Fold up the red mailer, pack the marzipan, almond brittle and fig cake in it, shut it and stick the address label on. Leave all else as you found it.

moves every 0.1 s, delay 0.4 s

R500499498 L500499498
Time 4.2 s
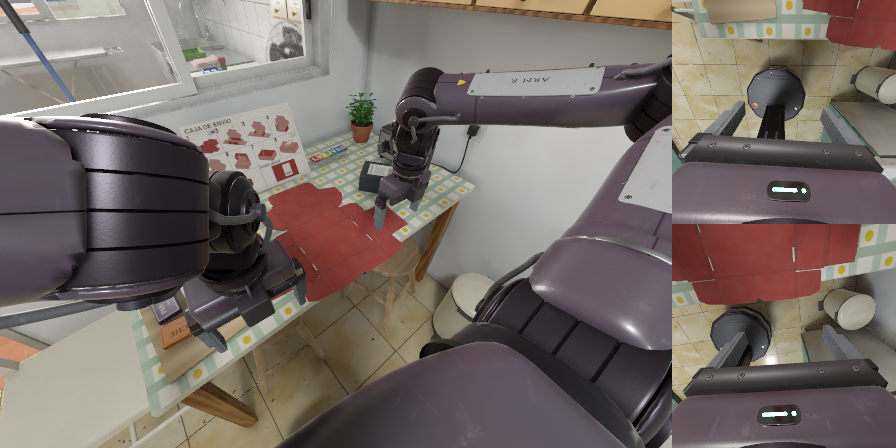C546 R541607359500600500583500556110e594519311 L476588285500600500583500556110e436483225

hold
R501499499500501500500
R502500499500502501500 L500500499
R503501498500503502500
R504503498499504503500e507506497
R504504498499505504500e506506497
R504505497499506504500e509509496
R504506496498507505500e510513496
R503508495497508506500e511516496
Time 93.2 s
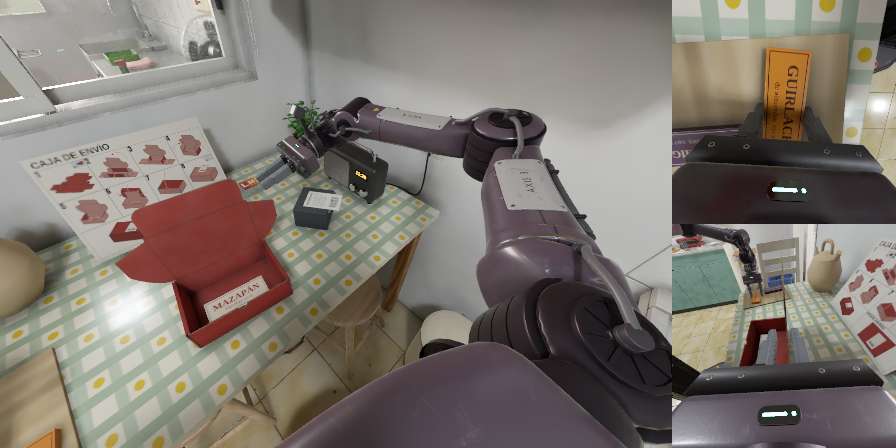C546 R459583363423533445442502582020e567545335 L367642241520596517563500422055e386550167

L525484540500502500500
L527490542500502500500e490483537
L529493542500502500500e491485538
L529493541500502500500e493488539
L529494541500502500500e495490541
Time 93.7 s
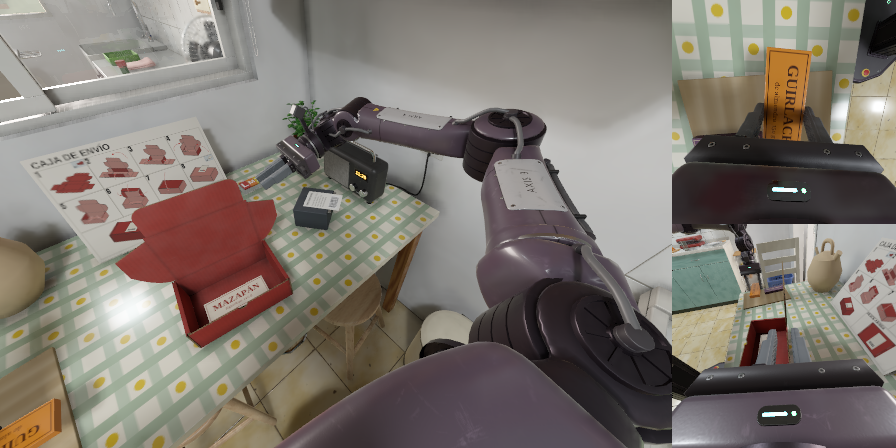C546 R459583363423533445442502582020e567545335 L376625254520597516562500422055e384546175

L530494541501502500500e498491542
L532495539501502500500
L533496537
L535496535500501500500
L538498533
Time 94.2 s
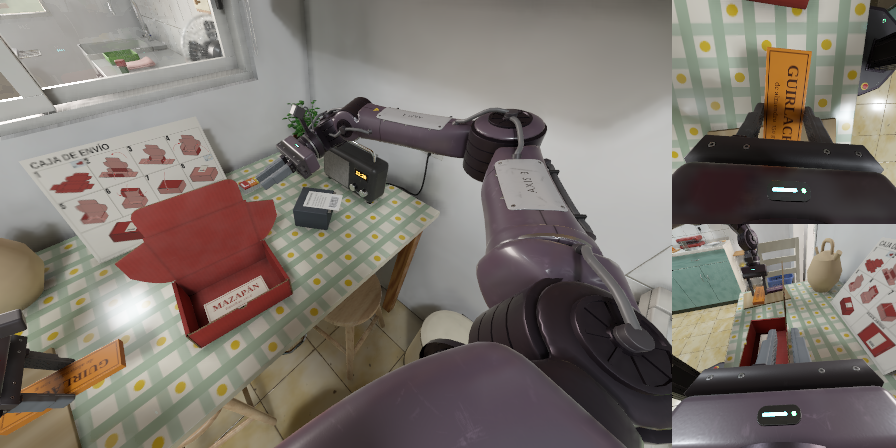C546 R459583362423533445442502582020e567545335 L389622275521597515560500420055e381540192

L539499532e509497540
L540499530e511497538
L541499530e514499539
L541500530e517501540
L541500530e519502539
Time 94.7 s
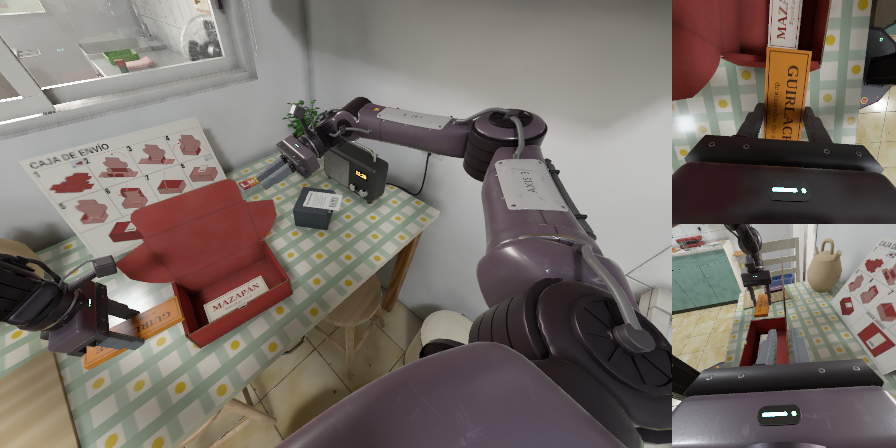C546 R460583362423532445442502582020e567545334 L411621298521597514558499418055e383537218

L540500529e522504539
L538499527e523502535
L523500515
L507499504
L499498498
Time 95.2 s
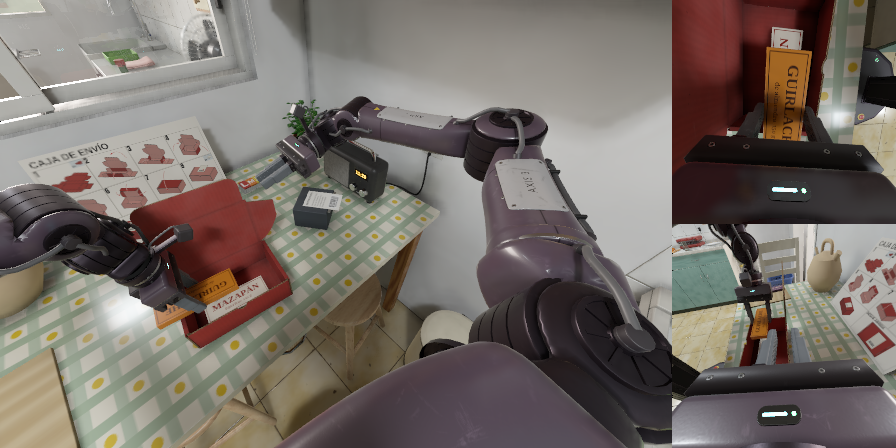C546 R459583362423532445442502582020e567545334 L433621315521597514558500418055e393537240

hold
hold
hold
hold
L499499498
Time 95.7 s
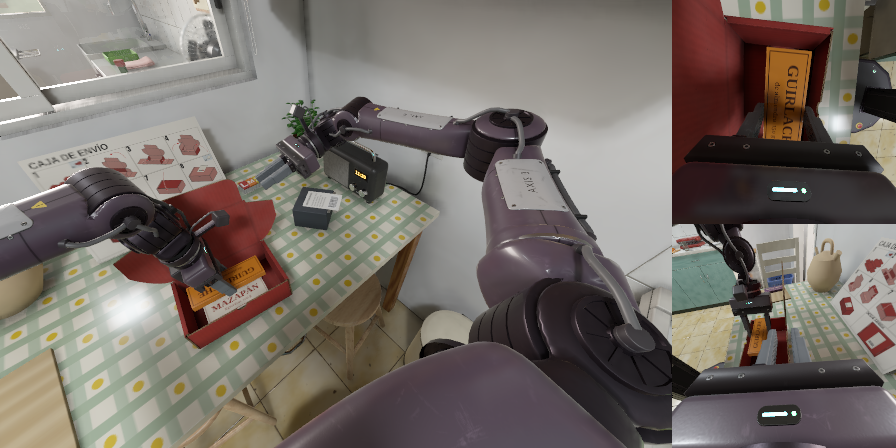C546 R459583362423532445442502582020e567545334 L442621321521597515558500418055e397537245

hold
L499499498
hold
hold
L500514498
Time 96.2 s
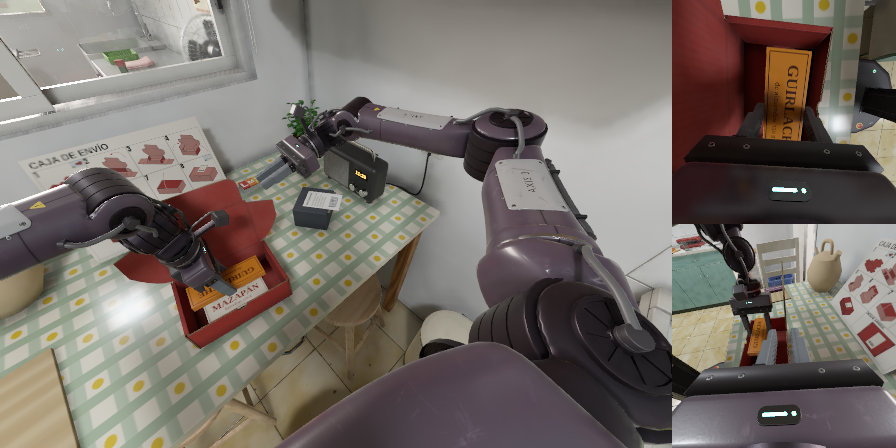C546 R459583362423532445442502582020e567545334 L441621321521597515558500418055e397537244

L500529498
L499535499
L499532500
L501523498
L500512498501500500513
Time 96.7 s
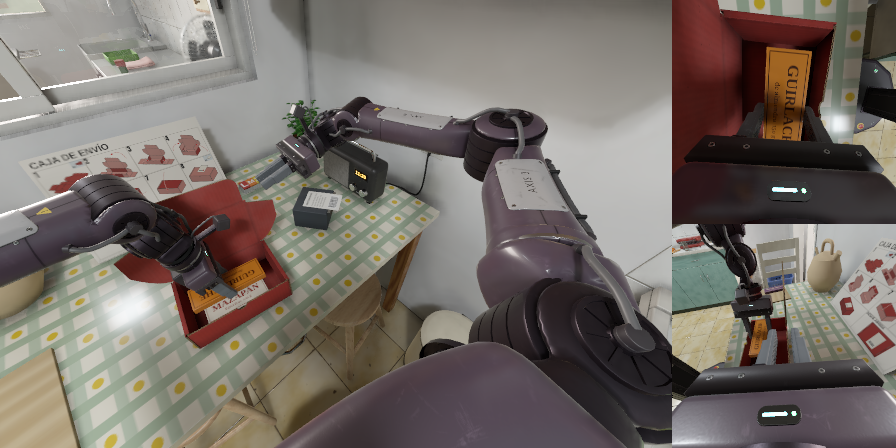C546 R459583362423532445442502582020e567545334 L441628321521597514558500418055e396541245

L500504499
hold
hold
hold
hold
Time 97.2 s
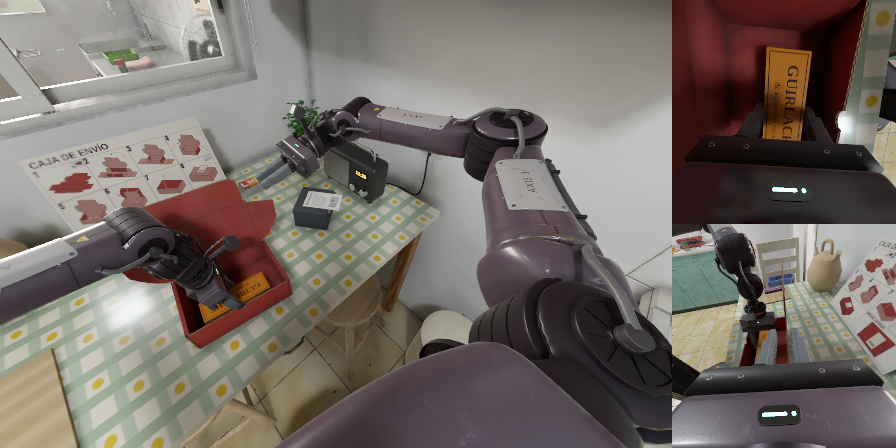C546 R459583362423532445442502582020e567545334 L441639321521597515558500418055e397547247

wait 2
L500481498e500488499
L499463497e499479496
L494460494e496479491
L486468488
L474480480
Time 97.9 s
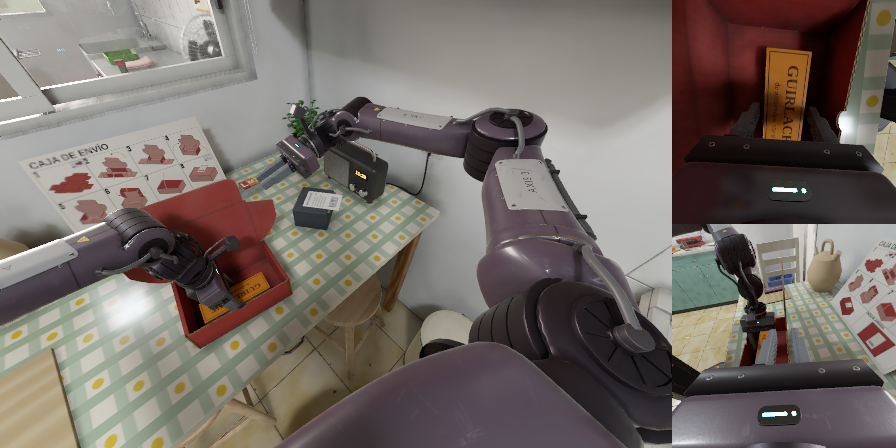C546 R459583362423532445442502582020e567545334 L441638321521597515558500418068e397547247

L464491472
L458497467
L457498466
L458498467e486496463
L458498467
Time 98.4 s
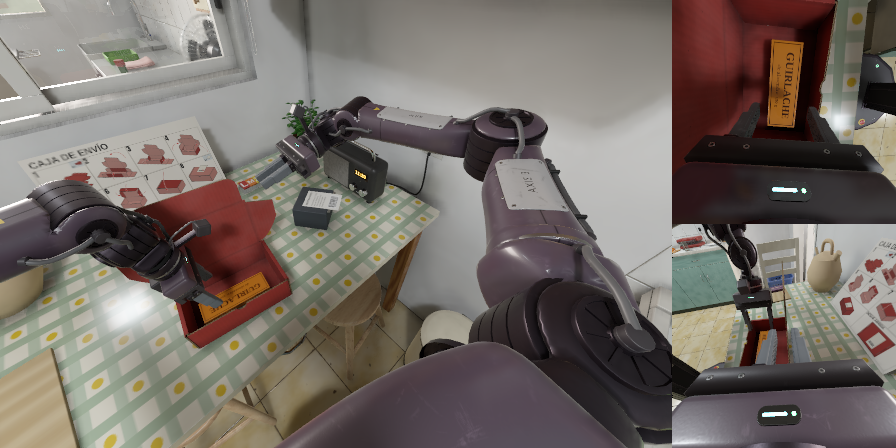C546 R459583362423532445442502582020e567545334 L430622313521596515558500418068e390537234

L459498468500497500500
L460499470499494500500
L461501472499490500500
L463501475500486500500
L466502477500482501500
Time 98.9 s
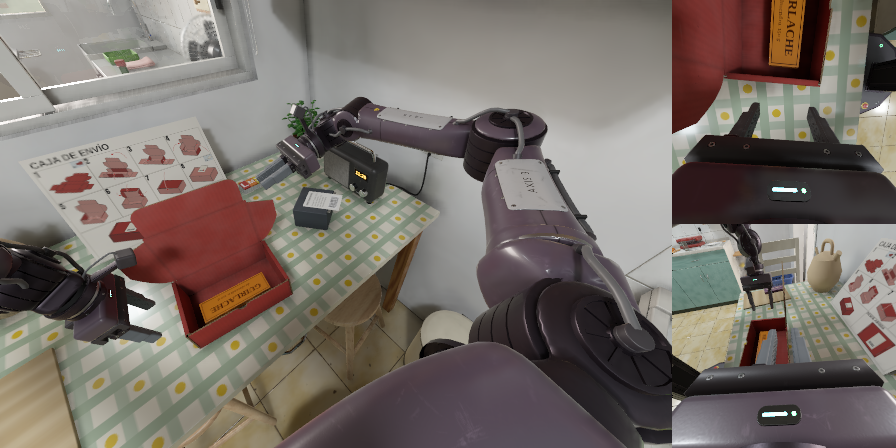C546 R460583362423532445442502582020e567545334 L407621295521596516559500419068e382537212

L468502479500478501500
L469503481500476500500e501503479
L469504482500474500500
L469503483500473500500
L470504482500474500500
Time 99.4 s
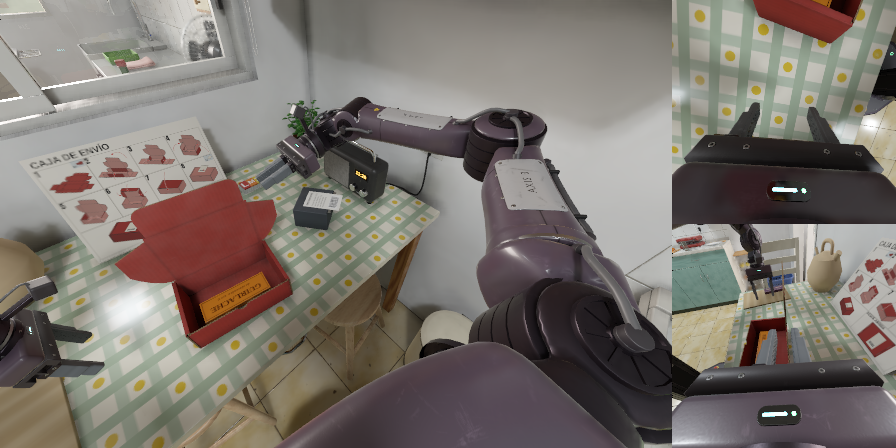C546 R460583362423532445442502582020e567545335 L389622283516597520577500437068e380540197

L470504481500474500500
L470503481499474500500
L470503482499474501500
L470503483500474501500
L470503482500474500500
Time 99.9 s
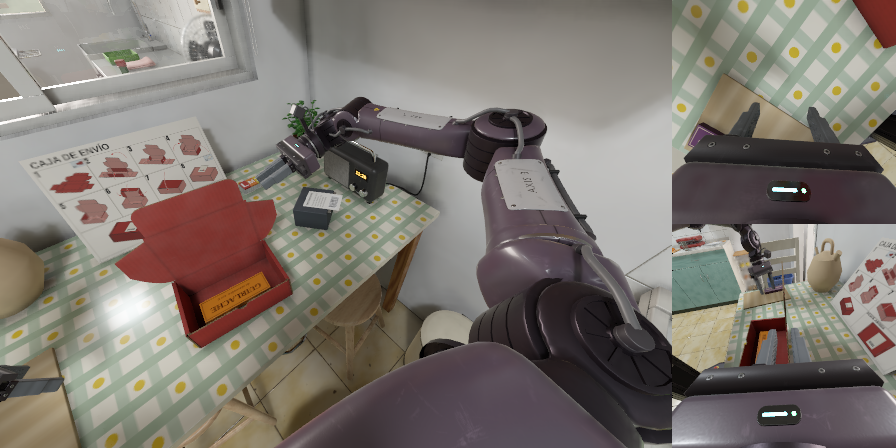C546 R459583363423532445442502582020e567545335 L369625272504596526599499487068e382544182

L470503482500474500500
L470504482500473501500
L470504482500473500500
L470503482500474500500e499499504
L472502484500476501500e499496505
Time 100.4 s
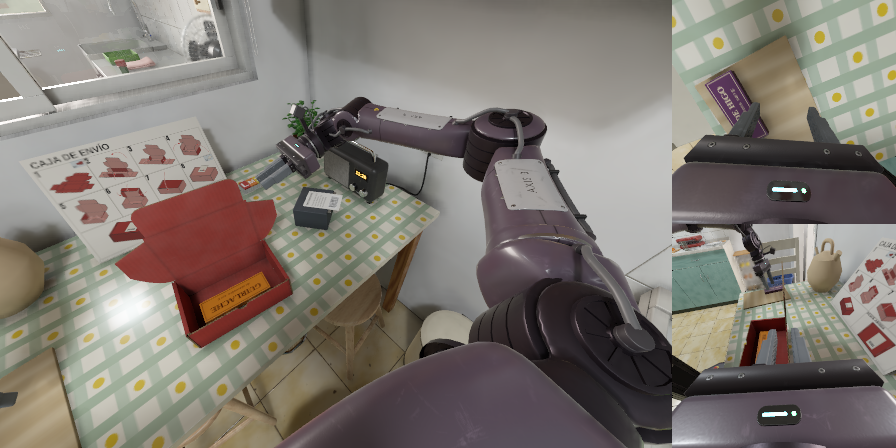C546 R459583363423533445442502582020e567545335 L352627262491597524593499537068e383547177

L483501490500485501500
hold
hold
hold
hold
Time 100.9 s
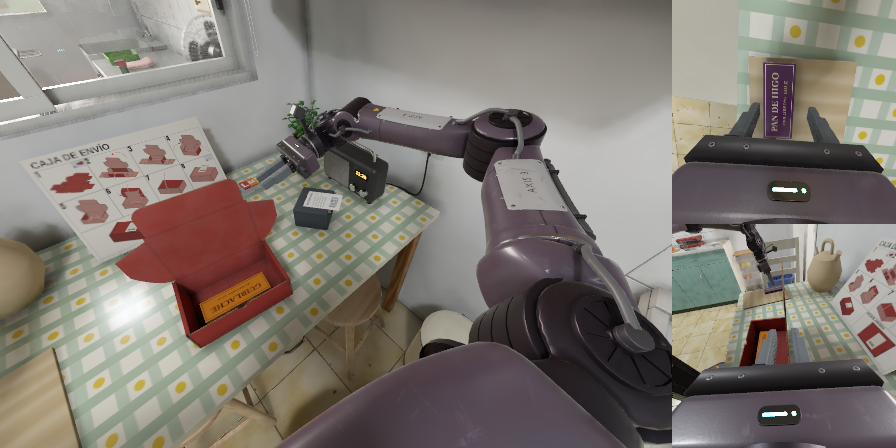C546 R459583363423533445442502582020e567545335 L337629254481597518568500574068e383546177

hold
L502499500
hold
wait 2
L500511499
L499524499
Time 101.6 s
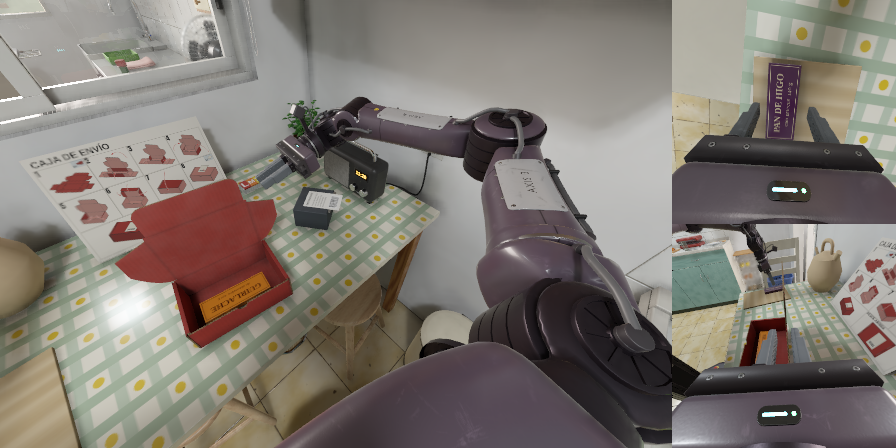C546 R460583363423533445442502582020e567545335 L337629254481597518568500574068e383546177

L500527499
L500523499500500500497
L500515499
L501508499
L502503499501500500497
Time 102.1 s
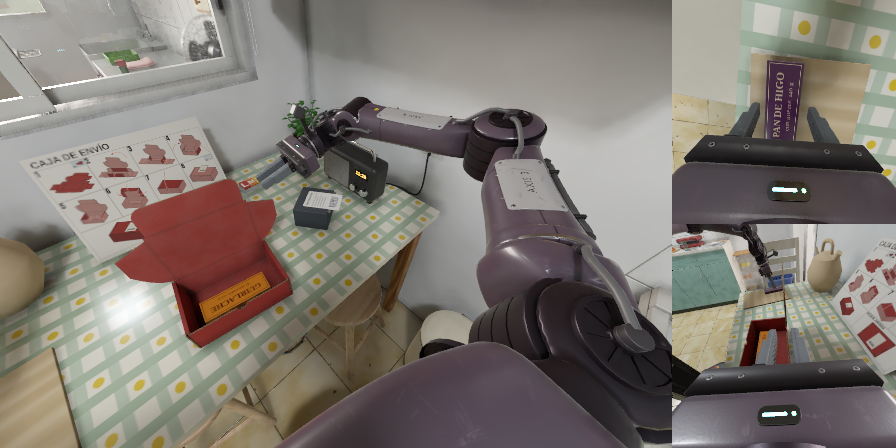C546 R459583363423533445442502582020e567545335 L337636254481597517568500574068e383548178

hold
L501499500500500500497
hold
L501499500500500500497
hold
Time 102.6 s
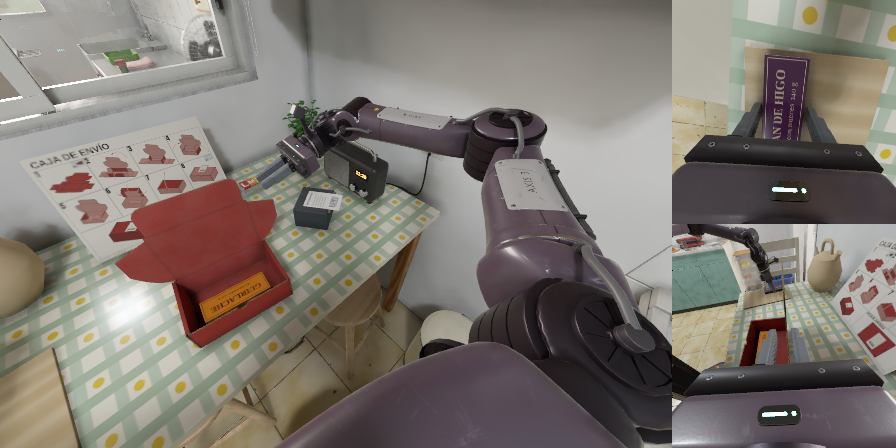C546 R459583363423533445442502582020e567545335 L337642254481597518568499574063e382549179

L501499499500500500497
hold
L501499499500500501497
hold
hold
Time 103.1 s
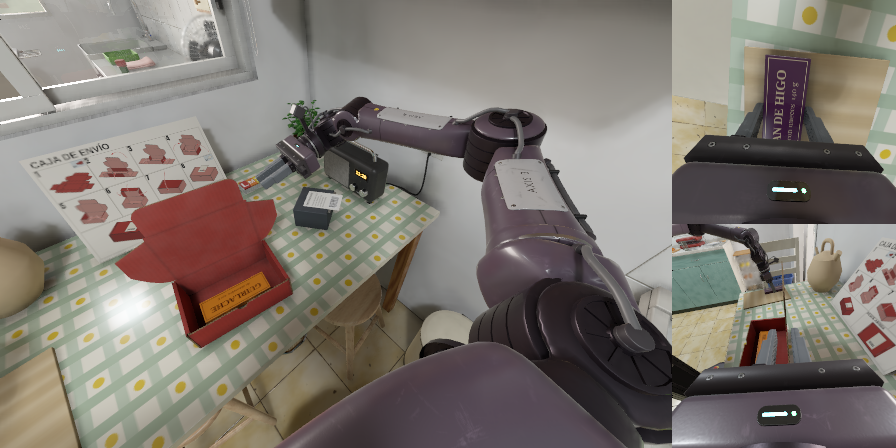C546 R459583363423533445442502582020e567545335 L337642254482597518568499574056e382549179

L503481501
L507465503
L516461508500501500500
L525468513500504500500
L529478516500510500500
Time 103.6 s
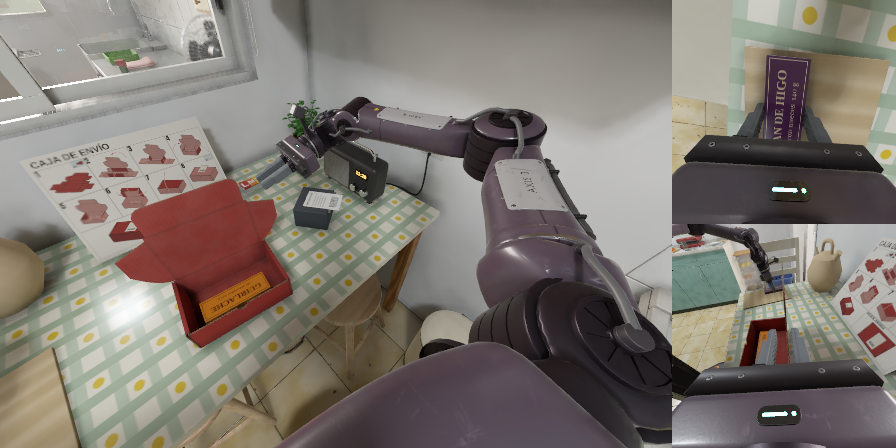C546 R460583363423533445442502582020e567545335 L337642253481597517568500574054e382549179

R501500500 L529487516500516500500
L528492516500521500500e499494505
L527495514500524500500
L526496514500525500500
L527497514500526499500
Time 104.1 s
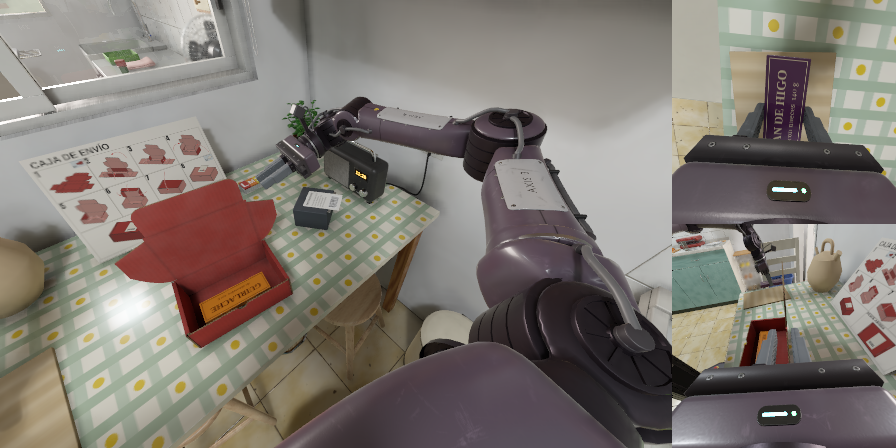C546 R459583363423532445442502582020e567545335 L350625261484597520578500563054e383547177

L526496514501526500500
L526496514501525500500
L527497514500525500500
L527496514500525500500
L526496514500525500500e497493517
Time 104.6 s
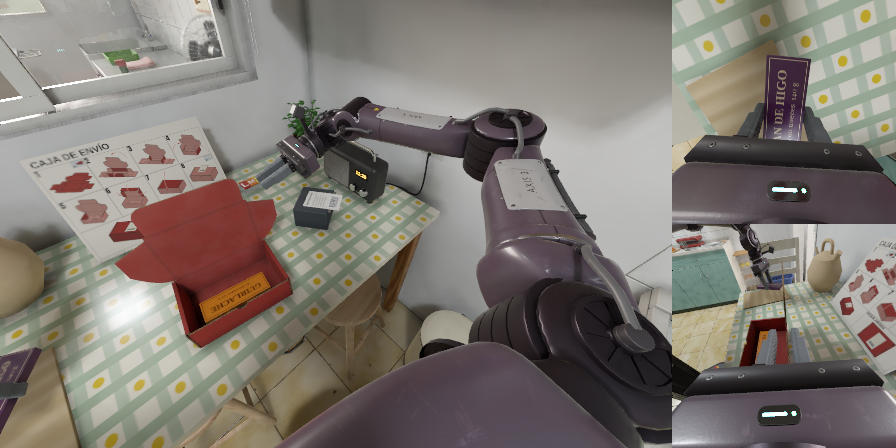C546 R459583363423533445442502582020e567545335 L364623269495597526598500519055e382545180

L526496513500525500500e498490521
L526496513500525500500
L526497514500524500500
L526497514500524500500
L527496514501524500500
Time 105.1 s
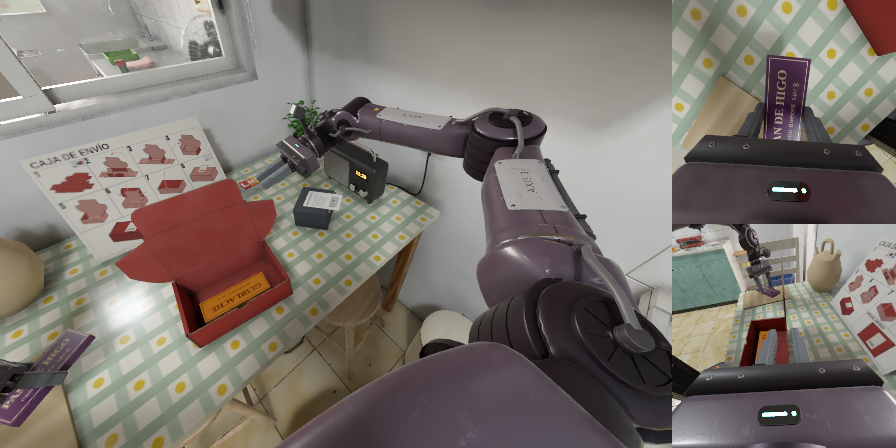C546 R459583363423533445442502582020e567545335 L379622277508597525596500470055e381542187

L529496516501522499500
L530497518500519499500
L532498520500515500500
L534499523500511500500e505492534
L537499525500507500500
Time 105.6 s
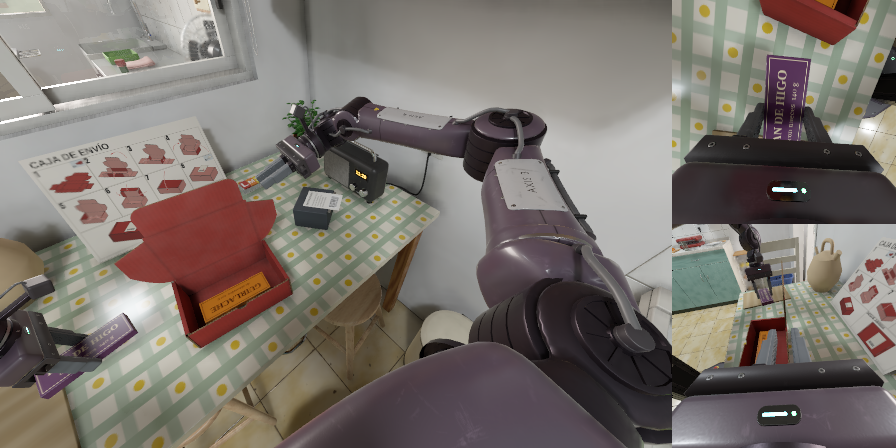C546 R459583363423533445442502582020e567545335 L393621286518596519572500431055e380539199

L539499527
L541500529501501500500
L541500530
L541499529
L541500529e521499541
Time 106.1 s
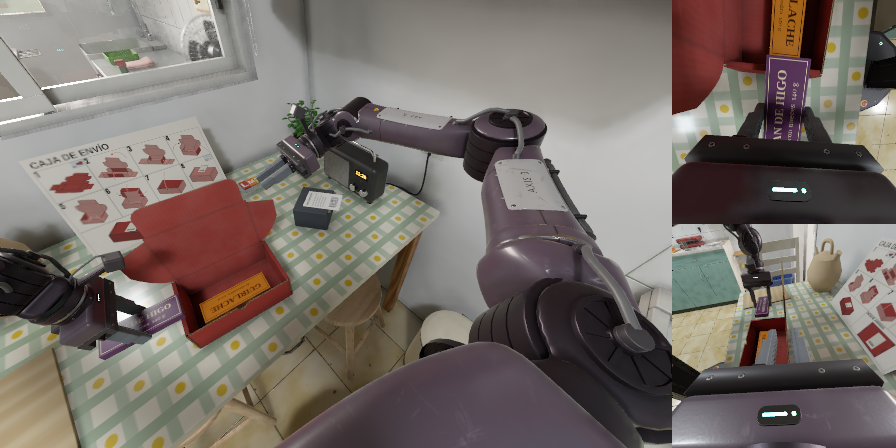C546 R459583362423532445442502582020e567545334 L413621300521597515558500419055e383536218

L541500530
L538499527
L523499515
L507499504
hold
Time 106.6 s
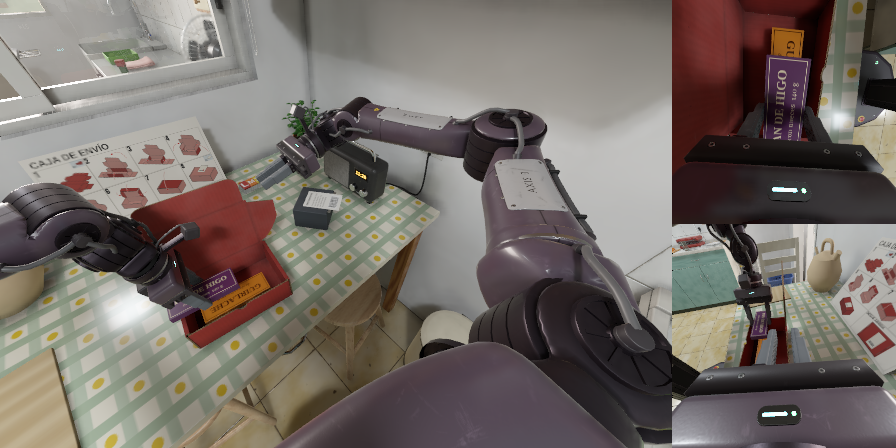C546 R459583362423532445442502582020e567545334 L436621317521597515558500418055e393537239

hold
hold
hold
L499499498
hold
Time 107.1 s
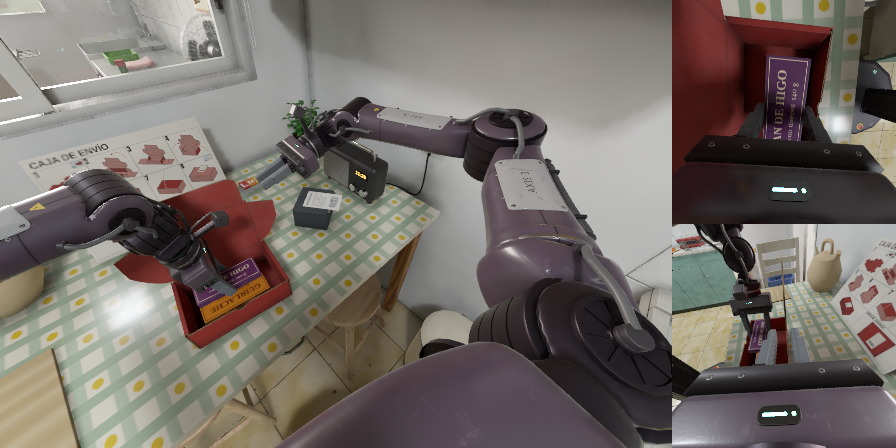C546 R459583362423533445442502582020e567545334 L442622322522596515558500418054e396538244

hold
hold
hold
L500510499
L500521499
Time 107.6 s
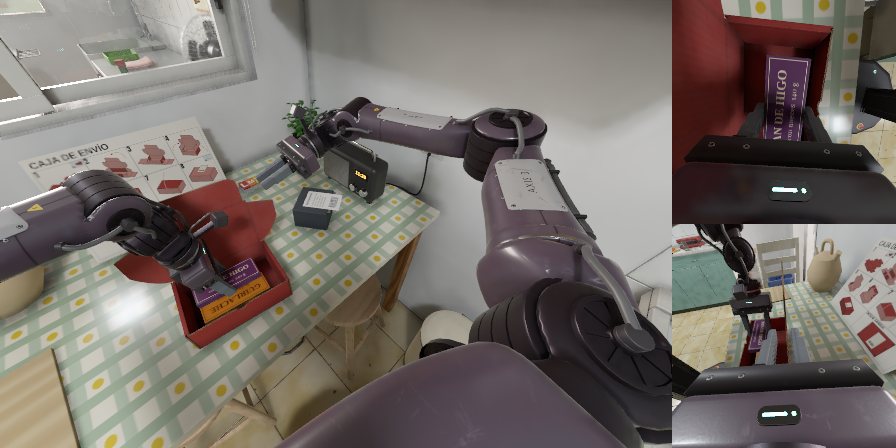C546 R459583362423532445442502582020e567545334 L441622321522596515558500418054e396538244

L499526498
L499524498
L500518498
L501511499500500500514
L500505499
hold
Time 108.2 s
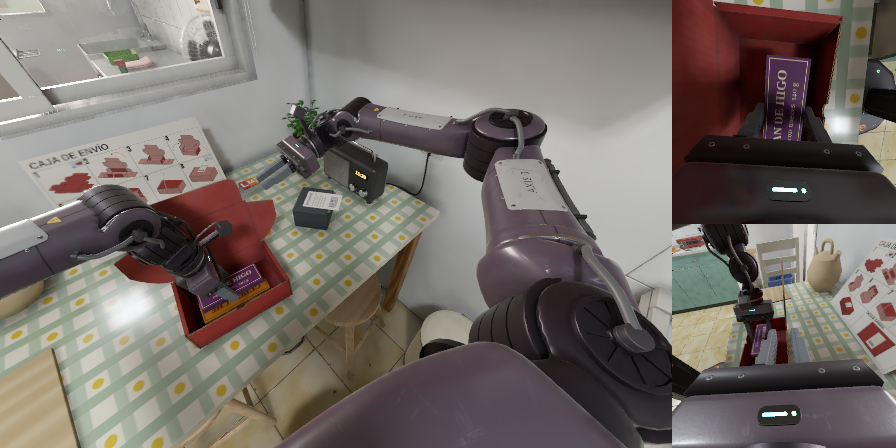C546 R459583362423532445442502582020e567545334 L441629321522596515558500418054e396542245

hold
hold
hold
hold
hold
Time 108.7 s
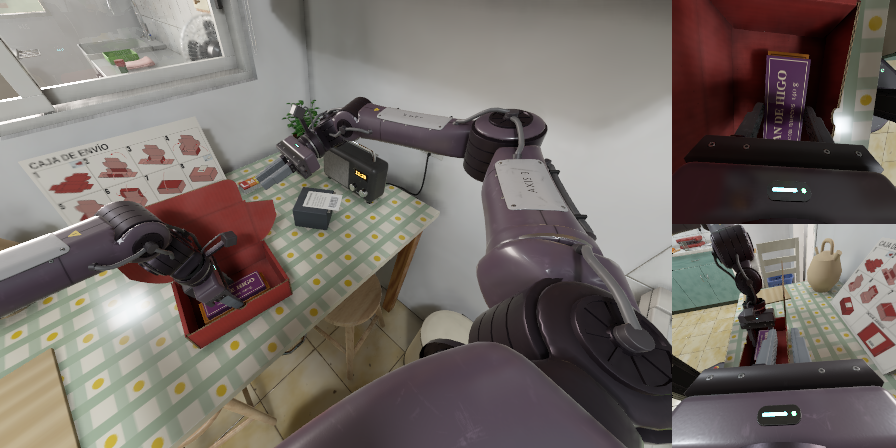C546 R459583362423532445442502582020e567545334 L441636321521597515558500418066e397545246

R485499490 L500482498e502487500
R471499483 L498466497500499500493e500479496
R469498480 L490466491501496500500e492486487
R475499482500500500493 L481474484502492500500e484491476
R483499486 L471482477504487501492
R491499491 L464488472504484501500
R497498494502500502493 L461489470504482500500
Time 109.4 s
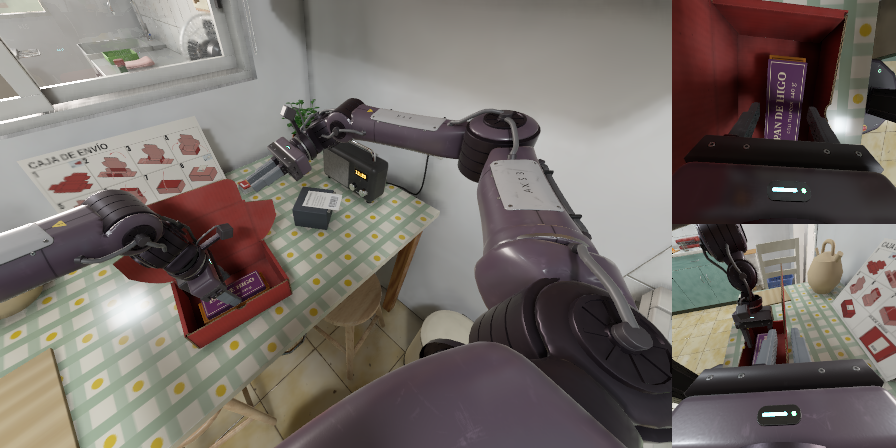C546 R451583358423532445442502582020e563546335 L440626321521596516559500419068e394539242

R501499496504500503500 L461490470505482500500
R503499496506500504497 L461491473505482501500e487502454
R504500495510500507500 L461491478505482500500e492502459
R507501490522500516497 L461491487506482499500e494506463
R511504484534501524500 L461491496508481498500e497506470
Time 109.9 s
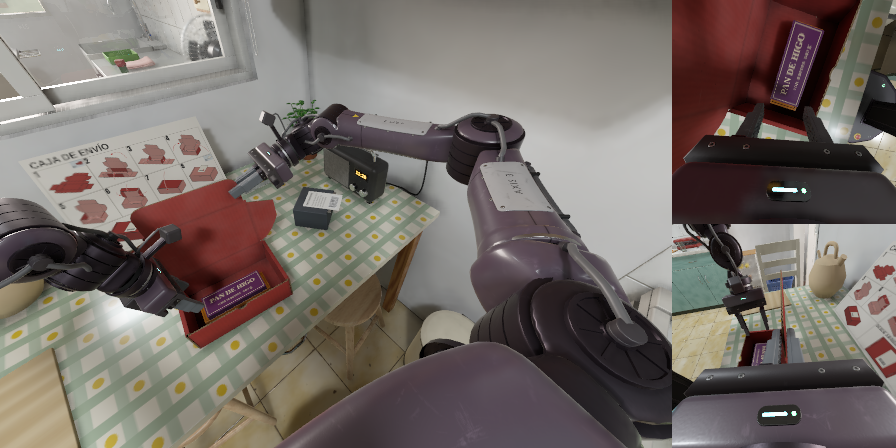C546 R445583353423532445442501582008e562548336 L425618309515595526577505436057e385538224

R512507483539501527500 L461490507510481497500
R511509485540500528500 L459490515511481496500
R510511487540500528500 L458491522512481495500
R509512488540500528500e514510492 L459491525512481495500
R508514489540500528500e505512496 L464490524512482495500
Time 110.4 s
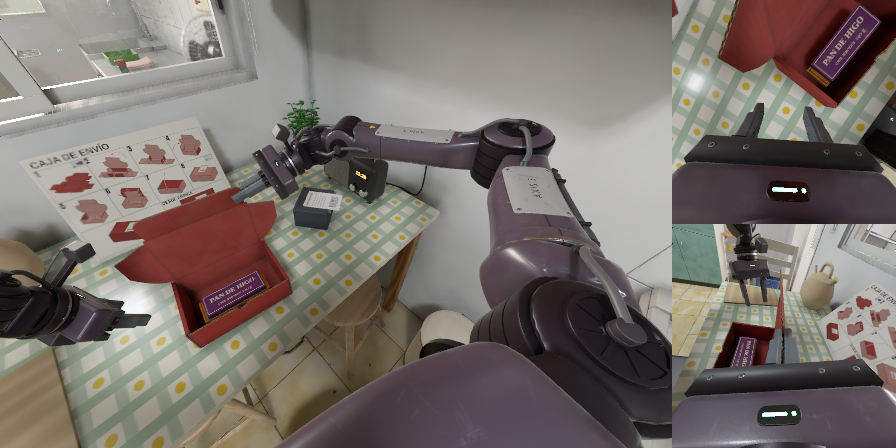C546 R449584348414528458449452572002e578550331 L400613300503590543596510472057e380541198

R506514491539500528500e496516501 L473491521511484496500
R504514493539500528500e487520505 L492494515507489497500
R502514496540500528500e478521509 L509496511504494499500
R501514498540500528500 L511498505
R500512500539500528500
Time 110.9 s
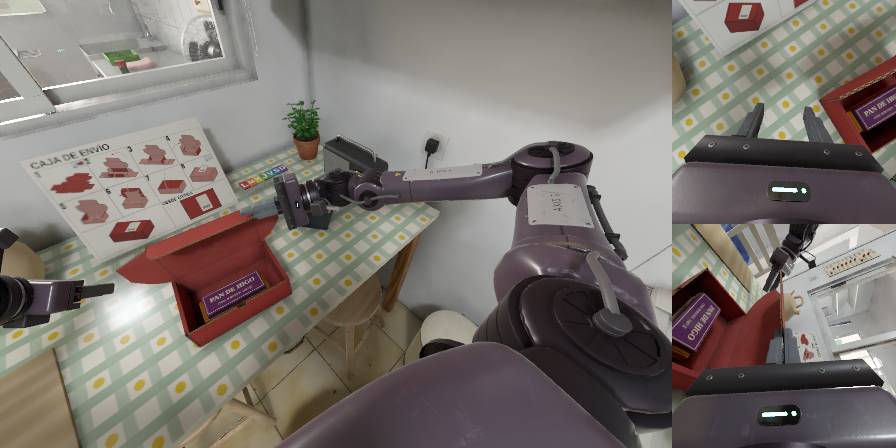C546 R453590342404507472487403519002e586555327 L380608312494580560600503506057e380544196

R498511502539500528500
R497509502537500526500 L500499499
R499506500522500516500
R500501499503500503500
R502496497483500489500
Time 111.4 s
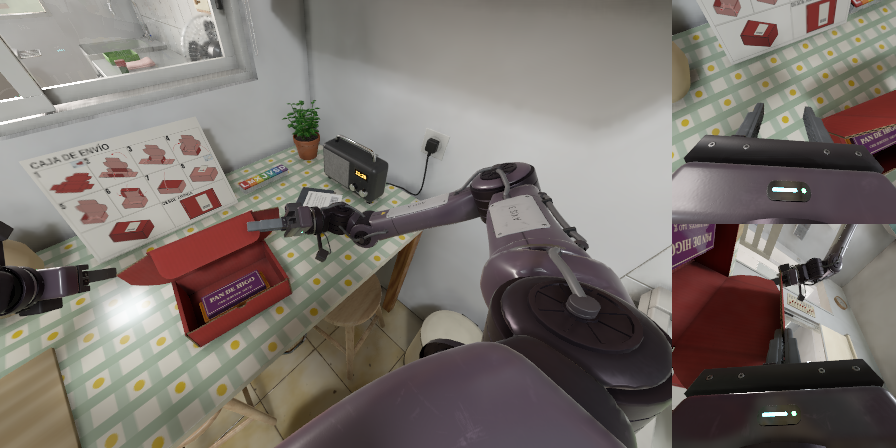C546 R454597340408479466537424447002e575567331 L380607317489575565598500517057e380545197

R503492495467500478500e527475499
R503489495461500473500e530471496
R502488497460499473500e528474494
R501487498461499473500e524476493
R501487499462499474522
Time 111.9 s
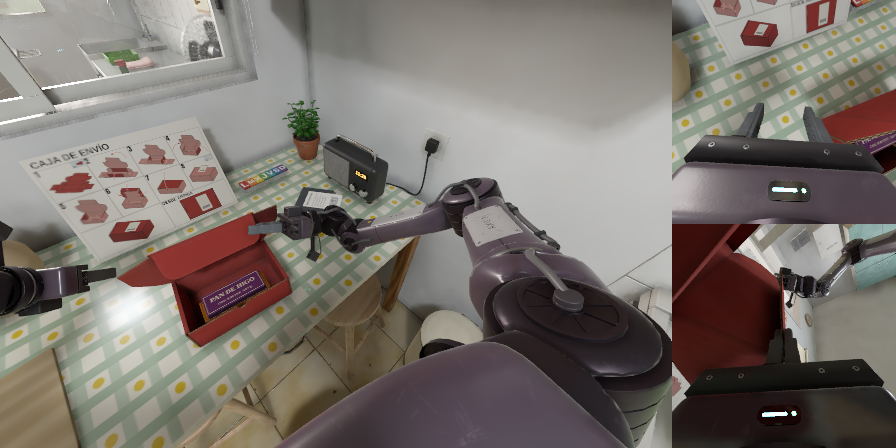C546 R454598341411475462545439435002e573569331 L380607317489575565599500517057e380545197

R499489502468499478500
R498491504475500482500
R497492504477500485500
R497491505478500486500
R497491506482499488500
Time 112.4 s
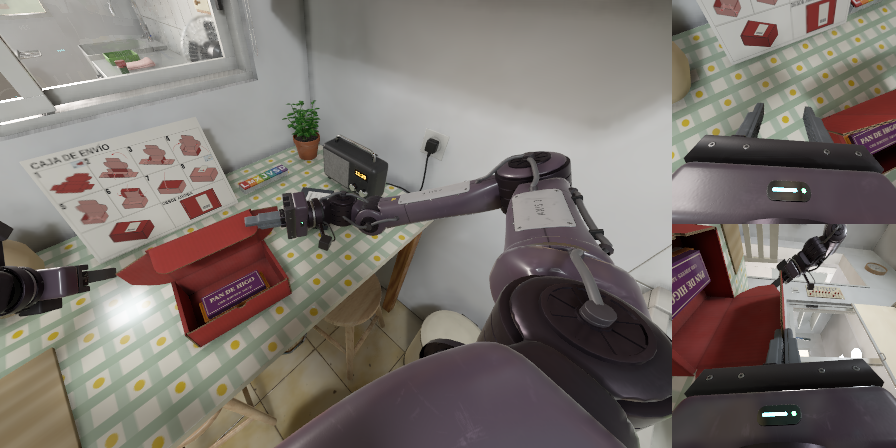C546 R454593340404497472505400493002e584558328 L380607317489575565599500517057e379545198

R500493507487500491500
R510495512491501493500
R521497518492502495533
R525498520490506494500
R524500520486512492500
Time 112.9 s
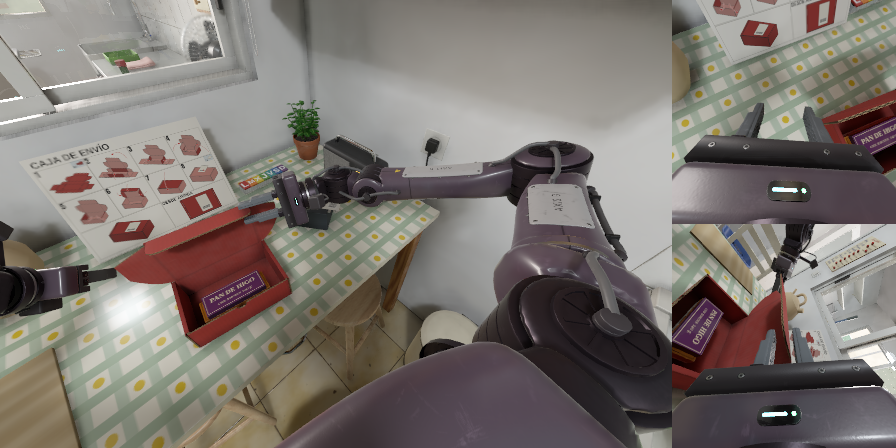C546 R453588343406513469476410535024e585554327 L380607317489575565599500517057e380545197

R521500519482517490500
R520500517479520488500
R519500518478521486500
R518501518477522486500
R515505520478523487500
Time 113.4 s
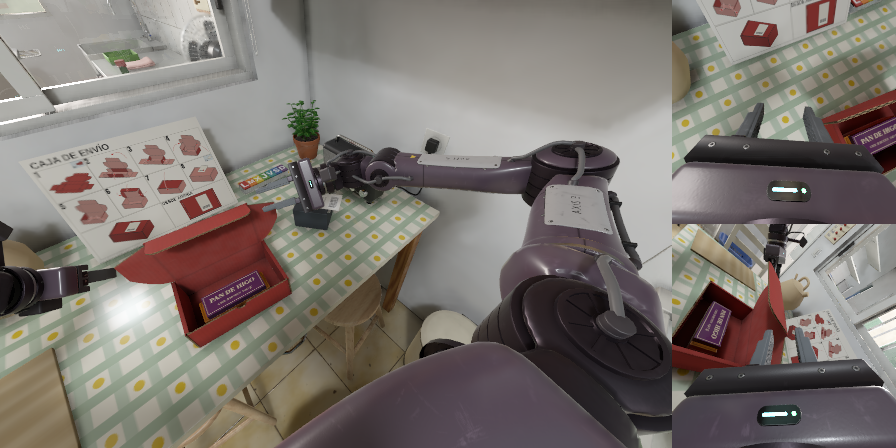C546 R463588354405521478470426561045e593552322 L380607317489575565599500517057e379545197

R511508522480524488500
R505512524481526487500e491493508
R500515525483526487500e482489515
R498517527484527487500e475491520
R497519526484527487500e470491522
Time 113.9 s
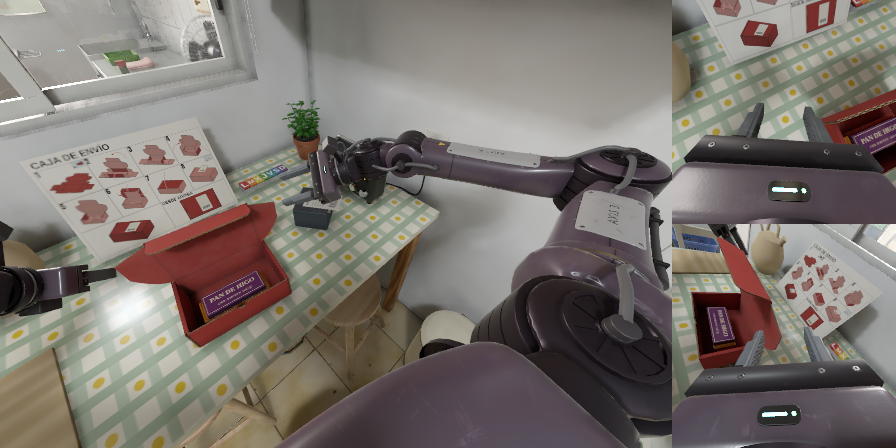C546 R473589366409542506490466593057e599551317 L380607317489575565599500517057e379545198

R496520520486524489500
R494518512489520491500
R492518499492513494500
R491517489496507497500
R495510490
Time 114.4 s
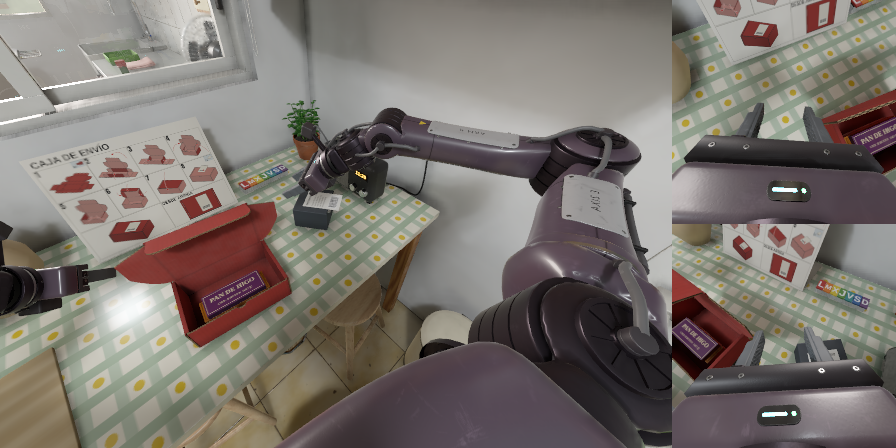C546 R473598379429565527530493595057e589546325 L380607317489575565599500517057e379545198

R498502495
hold
hold
R498499490 L510499498
R496499480 L520499496
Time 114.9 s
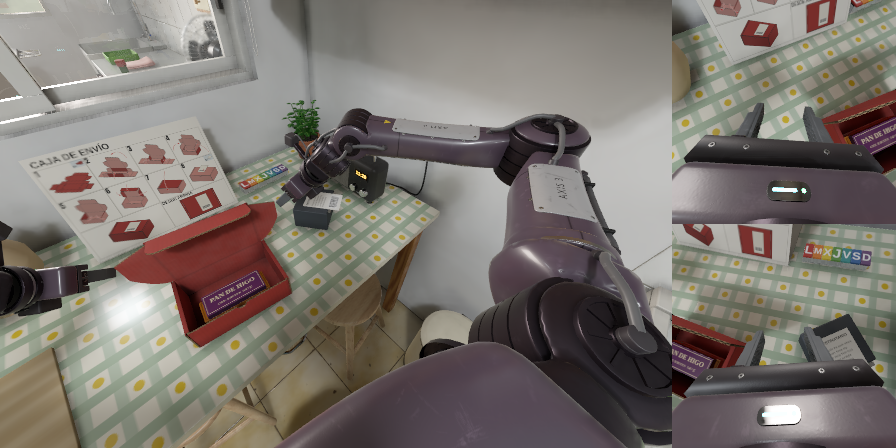C546 R469607379443575533550500587057e579545330 L380607317489575565599500517057e380545197

R501499477 L522500491
R507500477 L519501486
R505501475 L521501487
R501501475 L522501490e500499500
R497501476500498500500 L524501494500501500500e500497504
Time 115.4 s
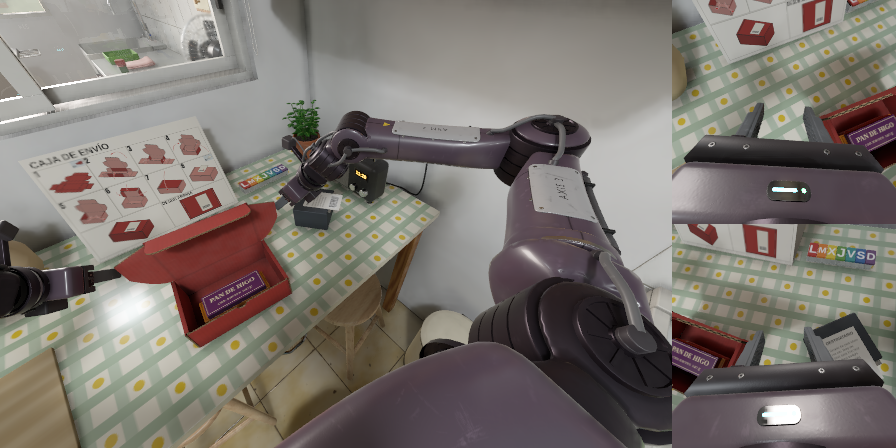C546 R468607374443575533550500587056e580546330 L385607316488575565598500517056e380545196

R493502477500496500500 L523502498500504500500e500498504
R490502481500489501500 L521502503501511500500
R487501486501481501500 L517501507501519501500
R486500491503474501500 L513500509502526502500
R485499493503468501500e491496505 L511499511502531502500
